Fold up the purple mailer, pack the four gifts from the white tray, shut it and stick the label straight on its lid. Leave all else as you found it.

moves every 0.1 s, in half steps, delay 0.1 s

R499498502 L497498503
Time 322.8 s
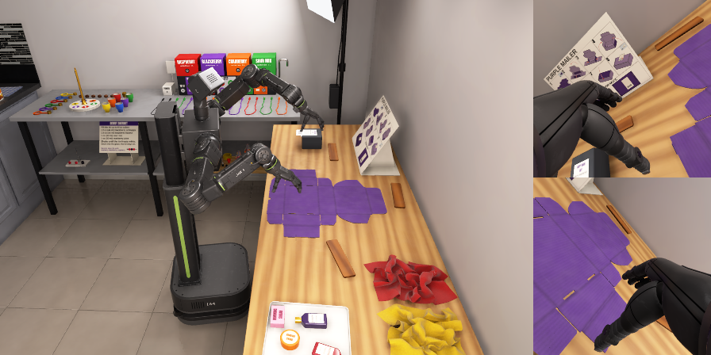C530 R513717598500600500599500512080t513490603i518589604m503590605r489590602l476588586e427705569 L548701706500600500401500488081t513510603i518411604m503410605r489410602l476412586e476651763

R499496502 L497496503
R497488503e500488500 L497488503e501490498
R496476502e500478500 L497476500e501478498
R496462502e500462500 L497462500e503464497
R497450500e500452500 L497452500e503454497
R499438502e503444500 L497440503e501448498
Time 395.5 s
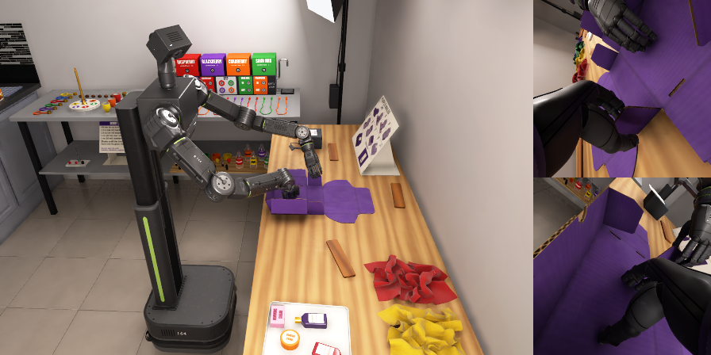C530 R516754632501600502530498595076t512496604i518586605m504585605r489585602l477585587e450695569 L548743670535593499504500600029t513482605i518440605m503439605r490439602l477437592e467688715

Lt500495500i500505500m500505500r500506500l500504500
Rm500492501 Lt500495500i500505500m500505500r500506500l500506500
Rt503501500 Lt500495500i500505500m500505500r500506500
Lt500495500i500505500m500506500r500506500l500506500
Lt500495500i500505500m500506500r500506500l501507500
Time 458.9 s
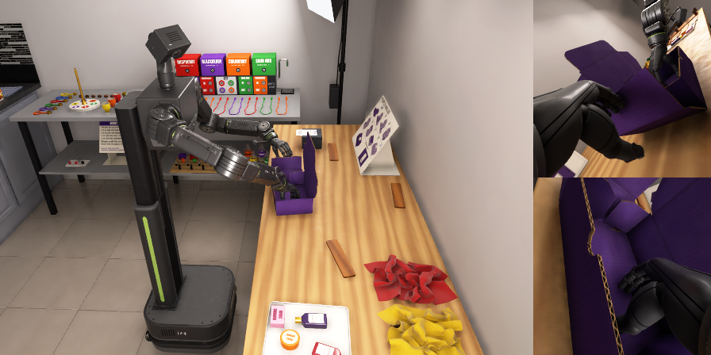C530 R516754630507600496566499575042t511514604i517568605m503570605r490571602l477572592e464668563 L513733690534581453460558571059t512497605i517425605m503425605r489424602l477424592e419705744

L514502419487530497500
L514508426496530502500
L511514439507522501500t500495500i500506500m500506500r500505500l500506501
L510514456515512497500t500489500i500512500m500511500r500511500l500511501
L508512468519502492500t500488500i500513500m500512500r500512500l500512500
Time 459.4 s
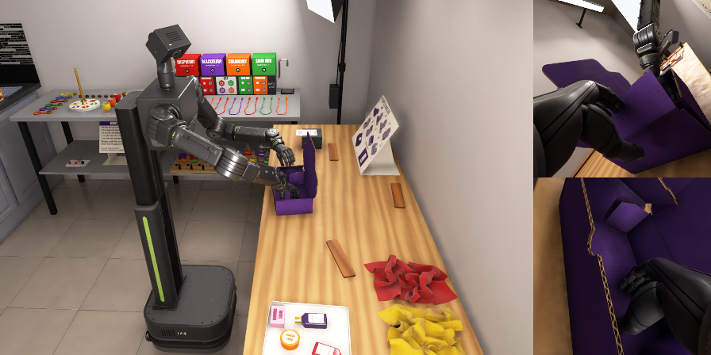C530 R516754630507600496566499575042t511514604i517568605m503570605r490571602l477572592e464668563 L515734675525576440476565572059t513496605i517425605m503425605r489425602l477424591e430708734

L506512477522498489500t500489500i500512500m500512500r500512500
L505510481523496488500t500502500i500512500m500512500r500512500l500506499
L504510485523494485500t500502500i500507500m500506500r500506500
L504510488523494485500t500495499i500502499m500498499
L505510491523492485500
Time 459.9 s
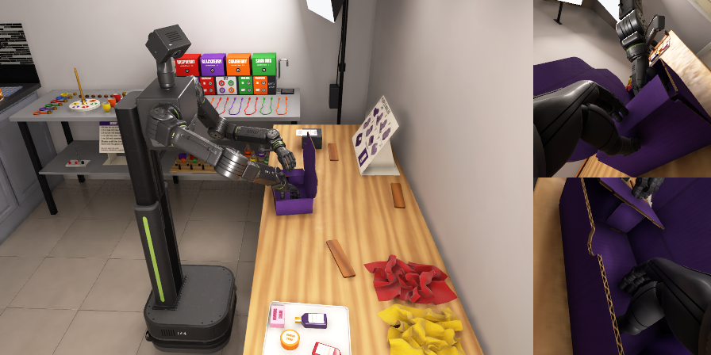C530 R516754630507600496566499575042t511515604i517568605m503570605r490571602l477572592e464668563 L517736670531582452480555581034t512489605i517441606m503443605r489443602l477439592e431708733

L506510492523492485500
L506510492521492484500t500493499i500505499m500502500r500503500l500504500
L508512491525494482500t500493499
L509516492528494479500t500495499
L510516490530494476500t500495500m500502500r500502500l500502500
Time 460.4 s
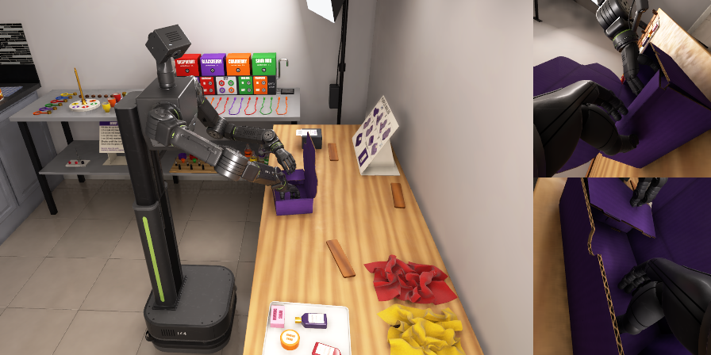C530 R516754630507600496566499575042t511515604i517568605m503570605r490571602l477572592e465668563 L518738669542584467481544588029t513482604i518440605m503440605r489444602l477442592e430708734

L513518490531494474500i500505500
L513518490531496474500m500502500
L512518492528498479500t500496499i500505500m500502500r500502500l500502500
L511518493524500483500t501495499m500503500r500503500l500503500
L509518495523502485500t501493499i500505499
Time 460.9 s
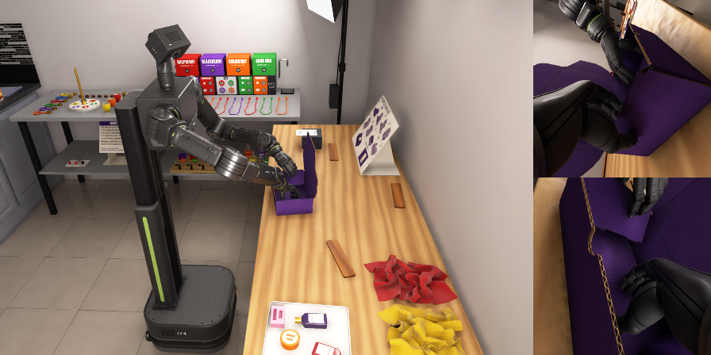C530 R516754630507600496566499575042t511515604i517568605m503570605r490571602l477572592e465668563 L521741668558581487484527595024t513480604i518443605m503443605r489446602l477444592e430709733

L510518498521504484500t501491498m500502500
L512522502521506481500t501490498i500505499m500502500l500501500
L511524506521506481500t501489497m500503499r500501500l500501500
L510526510521502481500t501488497i499505499
L507524513517500485500t502488497i499507498m500503499r500502500l500501500
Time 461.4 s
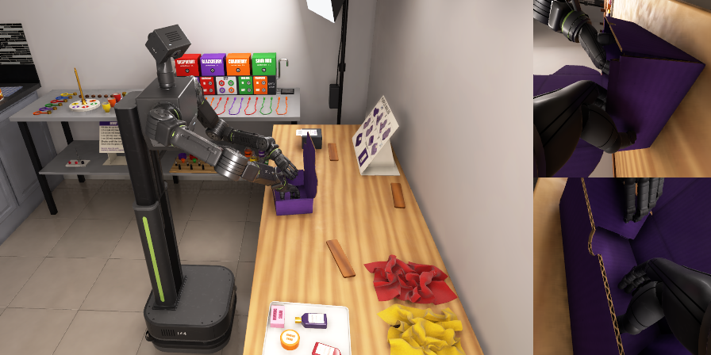C530 R516754630507600495566499575042t511515604i517568605m503570605r490571602l477572592e465668563 L523744669567574497489514598018t513476603i518446605m503447604r489449602l477447592e430709732

L506522512i499510498l500501500
Li500511497m500504499r501504499
Lt503490497i500511497
L507514508t503490497i500511497m500505499
Lt503489497i500511497r500504498
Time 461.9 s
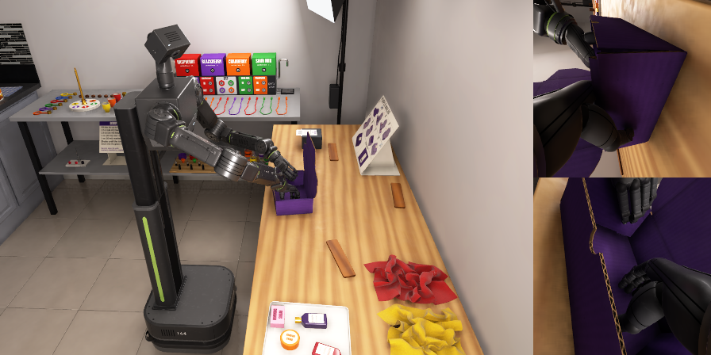C530 R516754630507600496566499575041t511516604i517570605m503570605r490571602l477572592e464668563 L523746670573569502490508599012t512472602i517446605m503447604r490449603l477449592e429710731

Lt503488497r500505498
Lt504487496i500511497
Lt504486495i500512496m501505498
hold
Lt504485494i499513495m501506498r501506498
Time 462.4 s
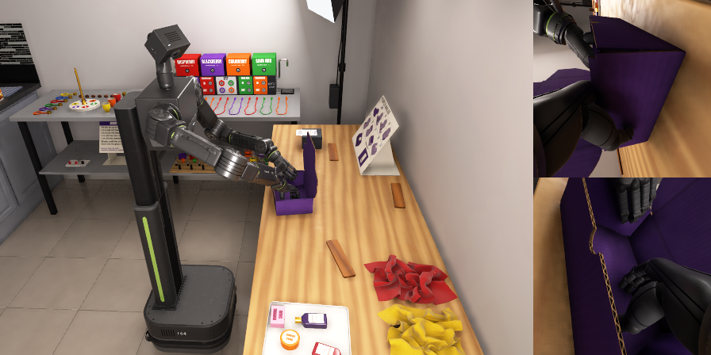C530 R516754630507600496566499575041t511516604i517569605m503570605r490571602l477572592e464668563 L523746670573569502490508599011t512471602i518447605m503448604r489450602l477449592e429710731

Lt504484494i499513495
Lt504483493i499514495
L506514505
L506516505t505481492m500507497
L506520505t506478491i500517494m500509497r501507497l500503500
